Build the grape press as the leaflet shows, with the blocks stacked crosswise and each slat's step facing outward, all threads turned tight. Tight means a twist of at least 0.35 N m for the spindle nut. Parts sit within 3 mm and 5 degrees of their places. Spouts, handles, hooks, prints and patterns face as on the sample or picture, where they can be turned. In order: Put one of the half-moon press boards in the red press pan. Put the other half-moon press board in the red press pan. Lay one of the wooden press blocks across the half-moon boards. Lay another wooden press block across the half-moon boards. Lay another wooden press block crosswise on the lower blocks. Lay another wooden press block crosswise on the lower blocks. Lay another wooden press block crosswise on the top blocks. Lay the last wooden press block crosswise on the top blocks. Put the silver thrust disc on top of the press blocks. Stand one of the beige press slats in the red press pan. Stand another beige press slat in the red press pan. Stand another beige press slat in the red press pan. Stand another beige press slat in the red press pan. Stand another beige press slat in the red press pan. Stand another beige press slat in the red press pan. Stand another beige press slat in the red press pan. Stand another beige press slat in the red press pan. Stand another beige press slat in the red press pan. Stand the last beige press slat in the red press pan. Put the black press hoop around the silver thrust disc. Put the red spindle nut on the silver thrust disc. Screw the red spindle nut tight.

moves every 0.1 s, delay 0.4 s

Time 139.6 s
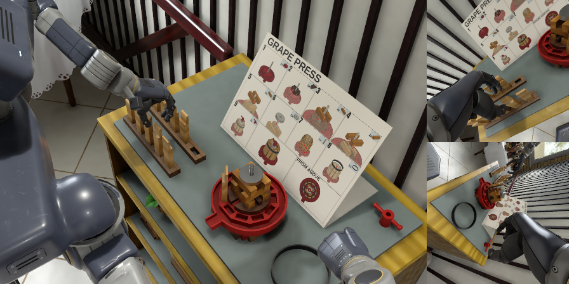C547 R567719380547582533442500581029t515516625i515577625m506543574r490541566l479539560e494695316 L470739494500600500416500445034t515478625i524429625m506429625r490460566l479460559e396677540

L499518500t500495500i500504500m500504500
L499514500t500495500i500504500m500504500
L499508500t500495500i500504500m500504500
Li500504500m500504500
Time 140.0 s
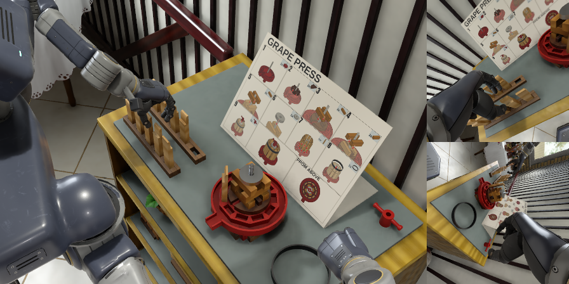C547 R567719380547582533442500581029t515516625i515577625m506543574r490541566l479539560e494695316 L469741494500600500416500445029t515475625i524431625m506431625r490460566l479460559e397679540

Lt500495500i500504500m500504500
Lt500495500i500504500m500504500
Lt500495500i500504500m500504500
Lt500495500i500504500m500504500
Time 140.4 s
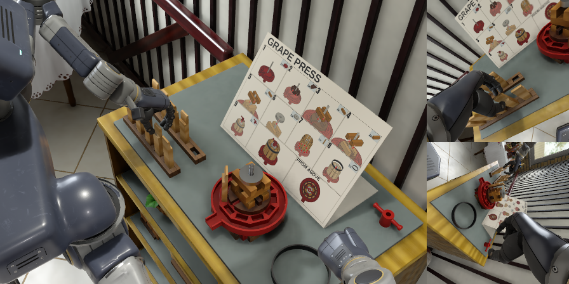C547 R567719380547582533442500581029t515516625i515577625m506543574r490541566l479539560e494695316 L470746494500600500416500445018t515469625i524436625m506436625r490460566l479460559e397681540

Lt500495500i500504500m500504500
Lt500498500i500505500m500505500
Lt501494498i499502499m500502499
L498499500t502482493i498507497m499506496r500500498l500500498
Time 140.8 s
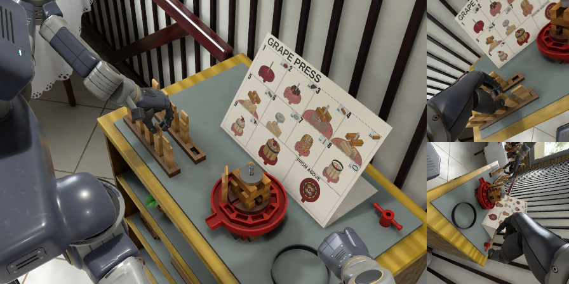C547 R567719380547582533442500581029t515516625i515577625m506543574r490541566l479539560e494695316 L470746494500600500416500445008t515463625i524441625m506441625r490460566l479460559e397681540

L499491500t503471487i498511495m499510494r500500497
L498482500t504471486i498514494m499513493r500500497l500500497
L492476495r500500497e497484498
L487473487500499500500r500500497l501499498e502483498
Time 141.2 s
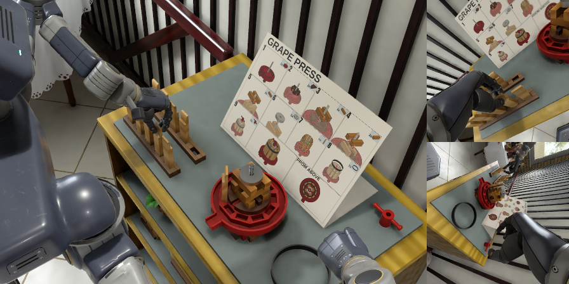C547 R567719380547582533442500581029t515516625i515577625m506543574r490541566l479539560e494695316 L470746494500600500416500445004t515462625i524443625m506443625r490460566l479460559e397681540

L490474478m499514493r500500497l501499498e517484497
L499478470r500500497l500499498e536485495
L512484464e555487489
L524490461r500499497l500500498e566490481
